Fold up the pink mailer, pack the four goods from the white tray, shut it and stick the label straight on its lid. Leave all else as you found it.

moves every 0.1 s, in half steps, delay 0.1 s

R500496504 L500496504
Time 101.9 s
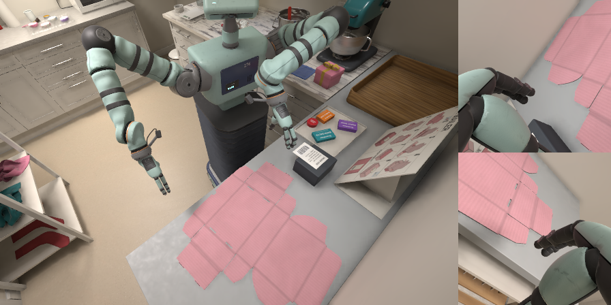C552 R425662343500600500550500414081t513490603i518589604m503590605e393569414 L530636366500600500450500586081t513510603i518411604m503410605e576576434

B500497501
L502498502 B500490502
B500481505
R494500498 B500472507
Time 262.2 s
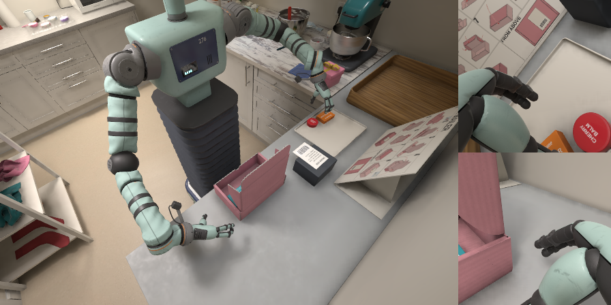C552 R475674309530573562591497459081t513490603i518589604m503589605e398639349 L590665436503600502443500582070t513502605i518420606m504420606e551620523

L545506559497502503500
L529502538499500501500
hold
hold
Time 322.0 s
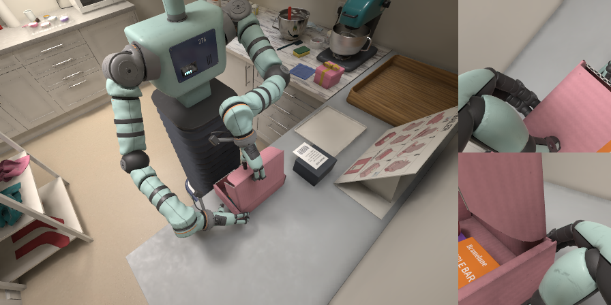C552 R488682322530573562591497459081t513489603i518589604m503589605e403646356 L502641337493599509439489578028t513479603i518439605m503438605e532611413

L476516533473500479500t500499500i500504500m500502500
L477518531473500479500t500502501i500502500m500501501
L477520531471500477500
L479522530471500477500t500502501i499500500
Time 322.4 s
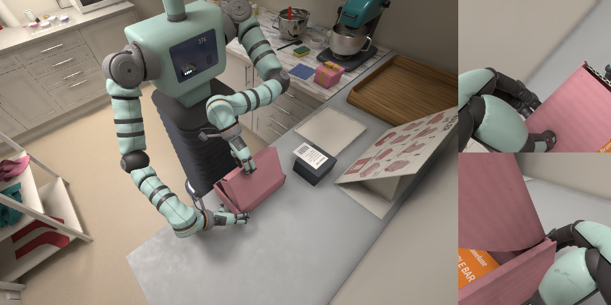C552 R488682322530573562591497459081t513489603i518589604m503589605e403646355 L498645343510599488439516578022t513476603i518441605m503440604e533618417

L482526527473500479500m500499500e494522511
L483526523473500479500t501500500i500501500m500500499e492520510
L486526521471500477500t500499500i501500500m500499500e488522508
L489528518471500477500t500500499i501499500m500501500e485522508
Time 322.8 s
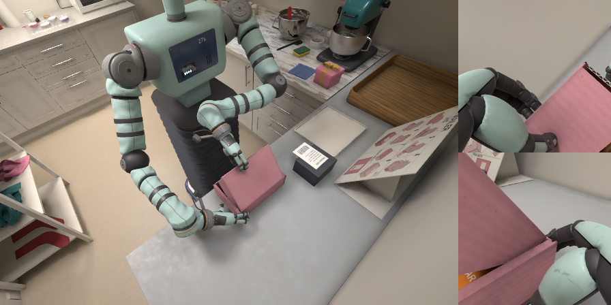C552 R488682322530573562591497459081t513489603i518589604m503589605e403646355 L493650348526591467444542572024t513477604i517441605m503440605e532624420

L491528516471498477500m500500501e483522508
L491528516471500477500
L491530516471500477500t500500501m500501500
L491532514470500479500i500501500m500501499e472538520
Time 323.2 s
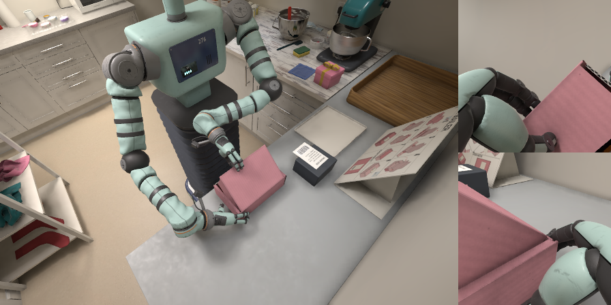C552 R488682322530573562591497459081t513489603i518589604m503589605e404646355 L491656351540576449453565560025t512477603i518439605m503439605e528629422

L489534515473500479500t501502501i500499500m500499499e469544525
Ri499500500 L489536518e473538527
L489536518500500500500e482530525
L491526514512500511500
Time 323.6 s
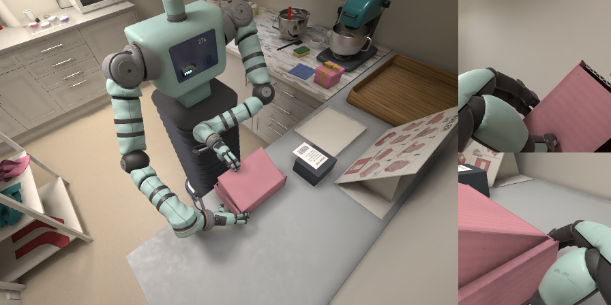C552 R488682322530573562591497459081t513489603i518589604m503589605e403646355 L489663354550561438463579548027t512478604i518438605m503438605e522638427

L494516511522500518500t501501500
L495514510527500521500
Ri501499500 L495518510527500521500t500499500
L495524510522500518500i499502500
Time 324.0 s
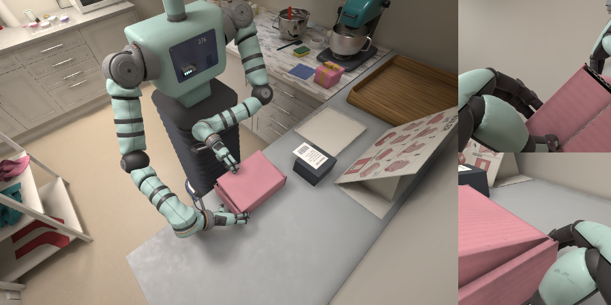C552 R488682322530573562591497459081t513489603i517590604m503589605e403646355 L487669356542574448454567558030t513480604i518437605m503437605e522640430

L497528508514500512500m500502500
L497524505507500507500e500498497
Ri500501500 L498516504i500502499
Li500501500m500503500
